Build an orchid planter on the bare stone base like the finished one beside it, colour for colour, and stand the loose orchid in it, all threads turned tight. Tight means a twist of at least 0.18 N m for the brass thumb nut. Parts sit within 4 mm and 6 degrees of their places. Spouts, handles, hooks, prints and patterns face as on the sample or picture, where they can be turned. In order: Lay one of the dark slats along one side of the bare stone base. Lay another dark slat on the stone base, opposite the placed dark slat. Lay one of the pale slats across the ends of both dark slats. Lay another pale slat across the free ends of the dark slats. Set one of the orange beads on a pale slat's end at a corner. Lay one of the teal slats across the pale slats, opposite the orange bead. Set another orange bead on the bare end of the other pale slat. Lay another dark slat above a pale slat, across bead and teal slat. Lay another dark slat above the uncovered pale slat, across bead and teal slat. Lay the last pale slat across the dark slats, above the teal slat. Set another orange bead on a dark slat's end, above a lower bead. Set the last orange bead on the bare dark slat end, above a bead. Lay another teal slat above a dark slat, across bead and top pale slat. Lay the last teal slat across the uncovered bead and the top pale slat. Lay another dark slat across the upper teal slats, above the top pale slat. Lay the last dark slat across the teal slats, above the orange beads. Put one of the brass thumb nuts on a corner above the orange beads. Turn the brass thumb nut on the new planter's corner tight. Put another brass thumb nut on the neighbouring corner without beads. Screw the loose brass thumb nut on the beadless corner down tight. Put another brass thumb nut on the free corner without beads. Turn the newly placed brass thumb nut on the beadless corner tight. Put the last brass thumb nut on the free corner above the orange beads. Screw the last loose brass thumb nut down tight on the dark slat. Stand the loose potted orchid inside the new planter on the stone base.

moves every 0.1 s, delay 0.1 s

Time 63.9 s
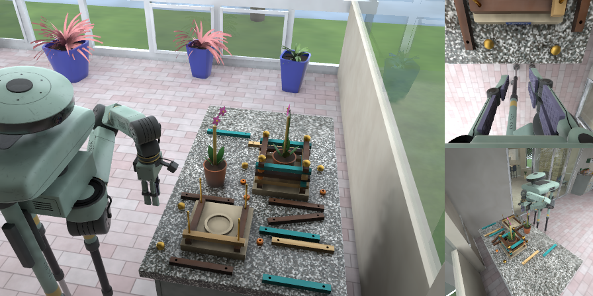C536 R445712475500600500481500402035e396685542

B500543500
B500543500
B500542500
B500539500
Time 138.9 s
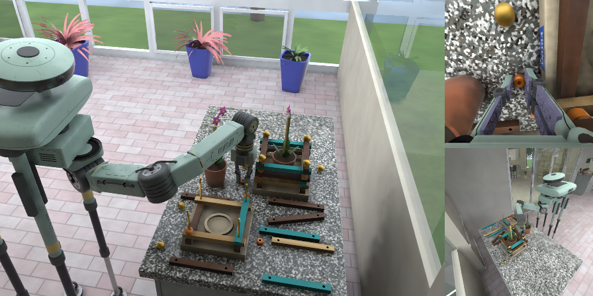C536 R517738522500600499595500469019e452688461

hold
hold
R501496500
R501488500
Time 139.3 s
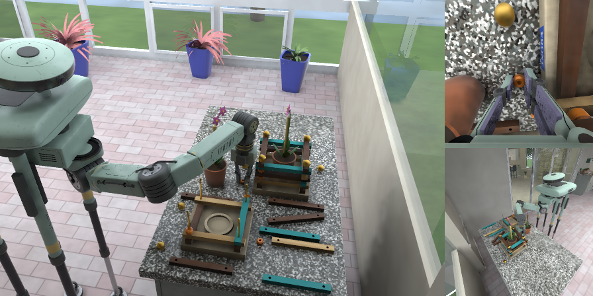C536 R517738522500600499595500469019e452688461

R500478500
R499469500
R500461500
R500456500
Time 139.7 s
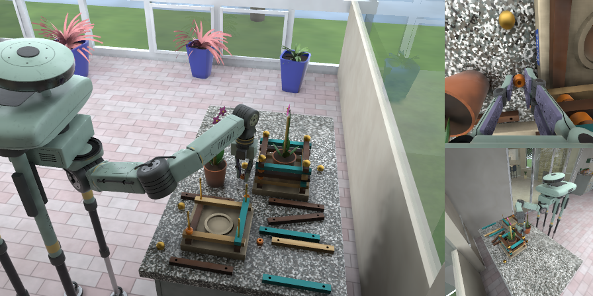C536 R517729522500600500595499469019e451684462

R500455498
R499460493500501500500
R496464484500503500500
R492469475500504500500
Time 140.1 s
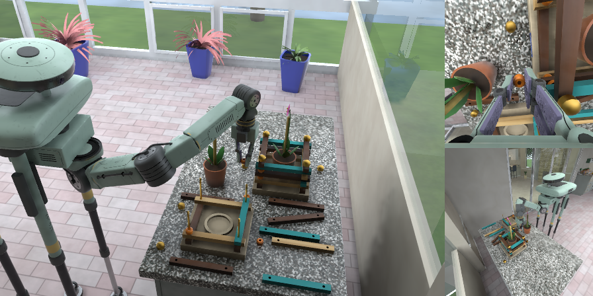C536 R517710521500600500595500468019e450677467

R486470469500505500500
R478474466500505501500
R471477466500505501500
R465480466500505501500
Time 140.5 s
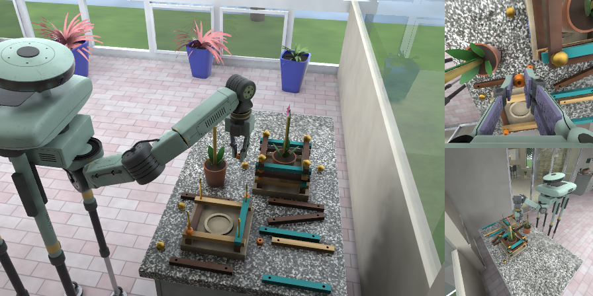C536 R511698509501600500592499462019e442671461

R461484472500504500500
R460488480
R460492490499499501500
R461496500499497502500
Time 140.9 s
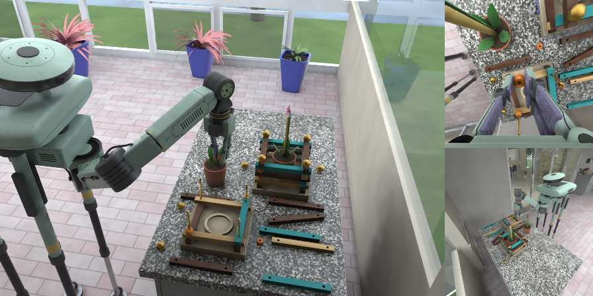C536 R495690497502600500590499457019e427668450

R462500512500496501500
R461503522500495501500e484496493
R460506530500494501500e491497497
R462508535501494501500e507507499
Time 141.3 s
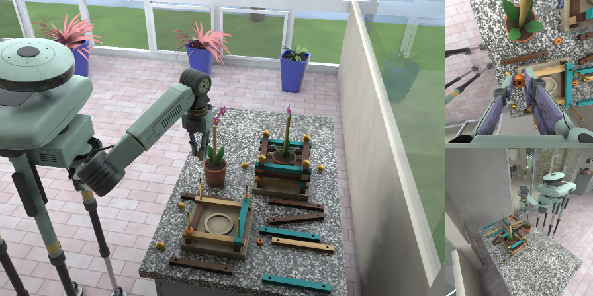C536 R478690502501600499592499462019e418666445

R465509537501493501500e513508501
R466509538501493501500
R466509539501494501500e515500510
R465510540500493501500e522504513
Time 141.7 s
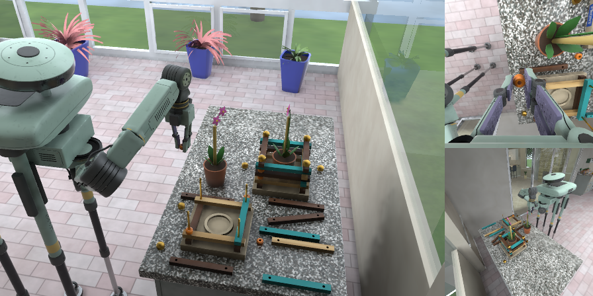C536 R463693517501600499596499471019e421667445

R470510536500494501500e519501515
R474508531501495501500e521503515
R480505524501496500500e521506513
R486504517501497500500e514503510
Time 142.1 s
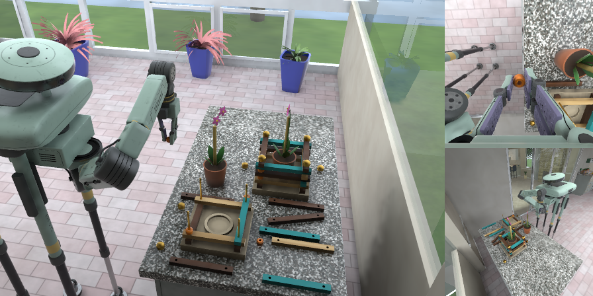C536 R450697533500600499598500479019e429667451

R492503510
hold
hold
hold
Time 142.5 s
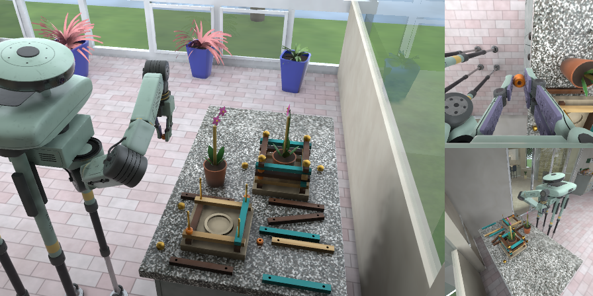C536 R446698538500600500598499482019e433668454

R500500500 B501498500
B505494500
B511487500
B518480500
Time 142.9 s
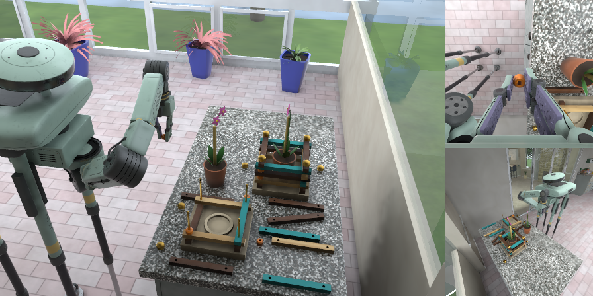C536 R446698538500600500598500482019e433668453

B524473500
B529468500
B531465501
B534462501
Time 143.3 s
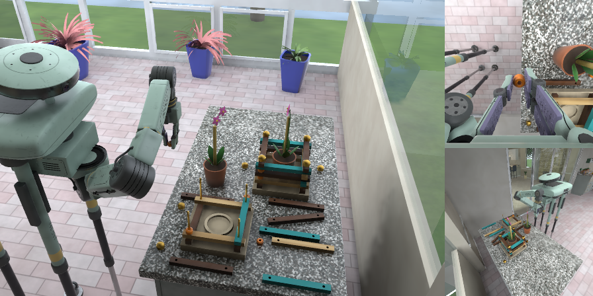C536 R453698527500600500598500482019e441668441

B535460500
B536459500
B535461500
B534462500
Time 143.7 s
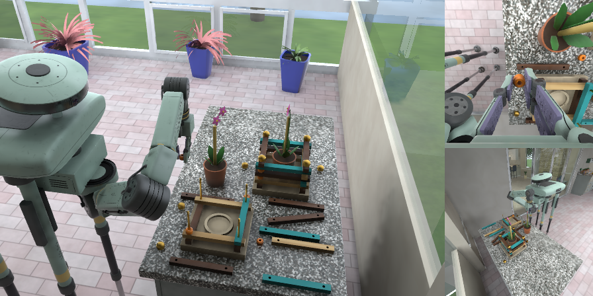C536 R465698508500600500598500482019e453668422

B530466500
B526471500
B522476500
B516482501
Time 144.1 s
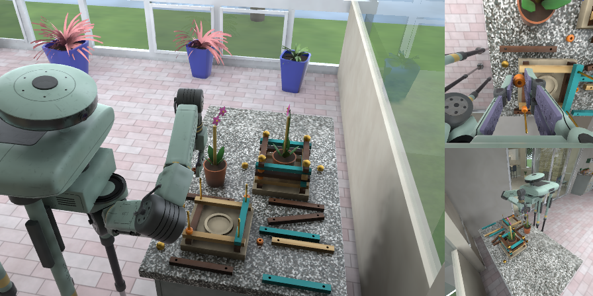C536 R477698488500600500598500482019e464668405

B510489501
B504495500
hold
hold
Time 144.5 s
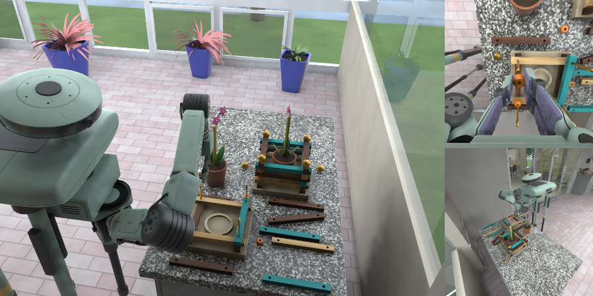C536 R481698482500600500598500482019e468668399

hold
hold
hold
R500500504e505502504
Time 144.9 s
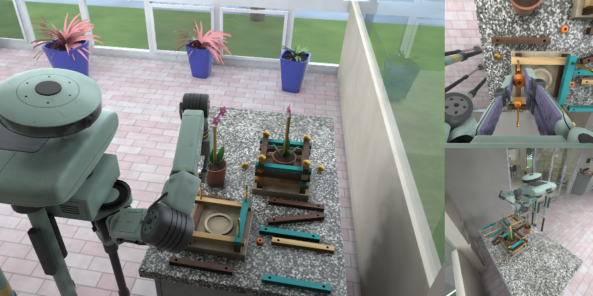C536 R480698483500600500598500482019e468668399

R500501507e510504507
R501502507e512505507
R501502505e511506506
R500504503e507505503
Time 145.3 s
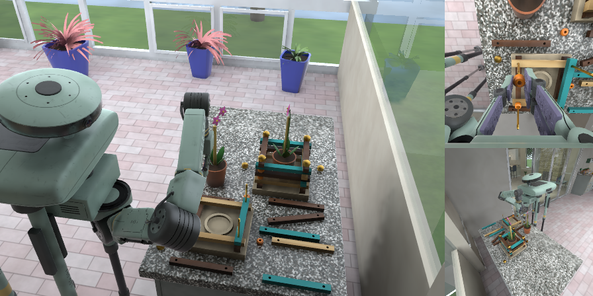C536 R481698485500600500598500482019e471669401

R499506501
R499507500
R500508500
R501506500
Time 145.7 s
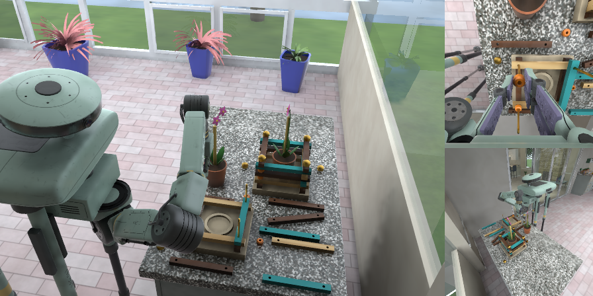C536 R481701485500600500598500482019e473671401

R500505500
R500503500
R500502500
hold
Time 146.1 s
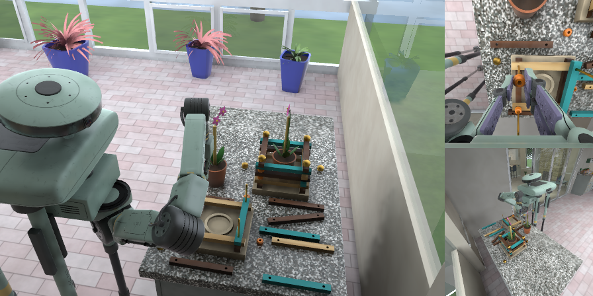C536 R481703485500600500598500482019e473672401

hold
R500500500
hold
R500502500
R500512500
R500523500
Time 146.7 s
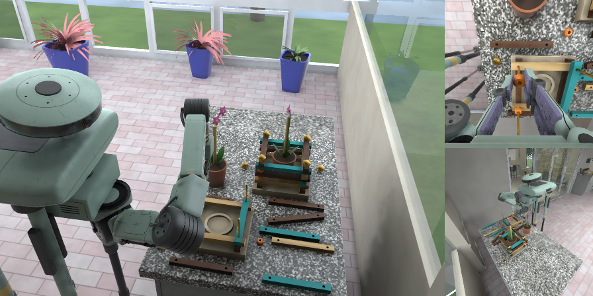C536 R481704485500600500598500482019e473672400

R500528500
R500528500
R500528500
R500527500
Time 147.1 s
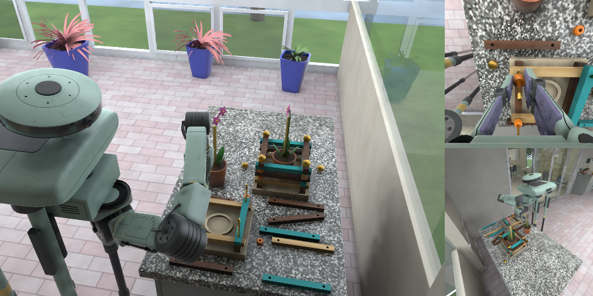C536 R481716486500600500598500482019e475676398

R500518500
R500508500
hold
hold
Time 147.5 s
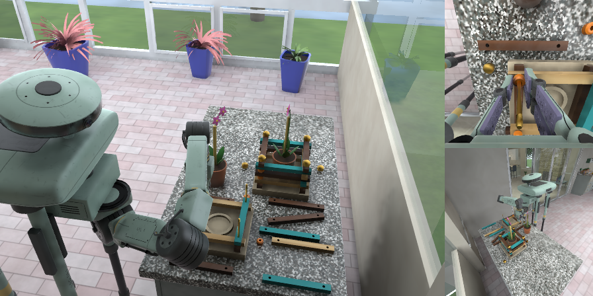C536 R481723486500600500598500482019e476680397

R500500500500500500516
hold
hold
hold
hold
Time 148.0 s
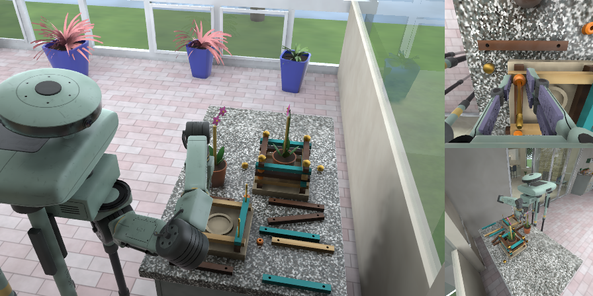C536 R481723486500600500598500482026e476680397

hold
R500499500
R500493500
R500485500
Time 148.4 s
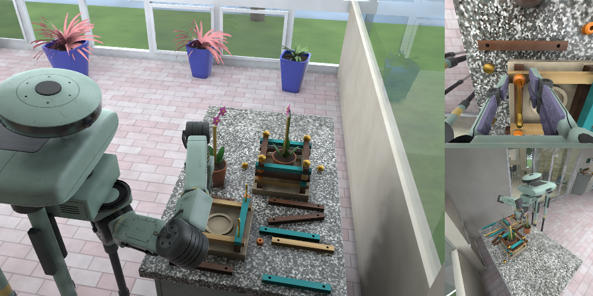C536 R481722485500600500598500482035e476680397

R500474500
R500466500
R500462500
R499462500
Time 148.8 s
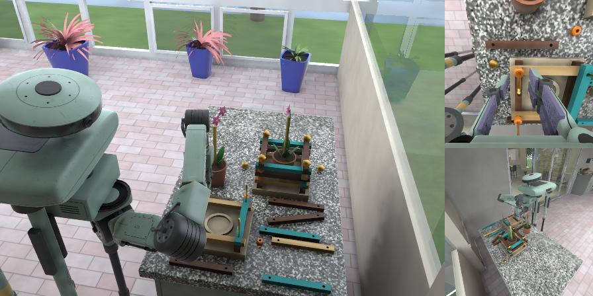C536 R481710485500600500598500482035e474676399

R495469501
R490477502
R481488503
R472494504
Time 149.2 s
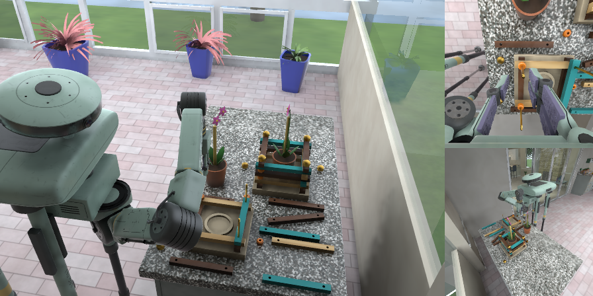C536 R479699486500600500598500482035e472670402

R467499505e499495504
R467502505e509502508
R476504503e509504507
R484503502e504501504
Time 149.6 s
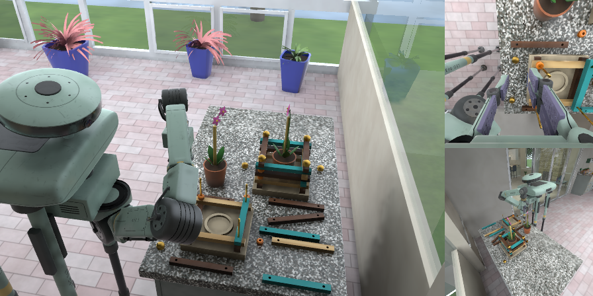C536 R464698488501600500598499482035e472668404

R492501501
hold
hold
hold
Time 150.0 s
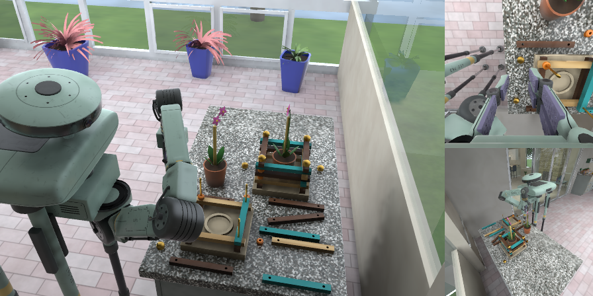C536 R461698489501600500598499482035e473668405

B500503500
B500511500
B500520500
B500525500
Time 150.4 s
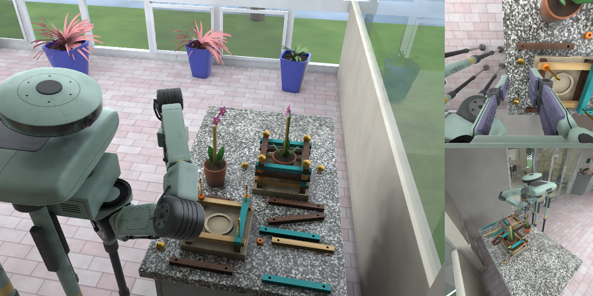C536 R462698491500600500598500482035e474668407

B500524500
B500516500
hold
hold
